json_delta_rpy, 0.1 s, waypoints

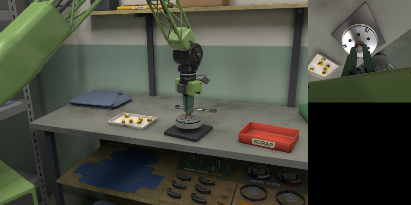R 899 0 88, 0 0 -100, -21 -98 0, 17. Base. Camera -60 -734 511, 69 66 -30, 68 -73 -4

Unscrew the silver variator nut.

{"arm": {"position": {"x": -0.9, "y": 0.7, "z": 2.9}, "grip": 0.00}, "base": {"forward": -0.2, "left": 0.0, "turn_left": 0.0}}
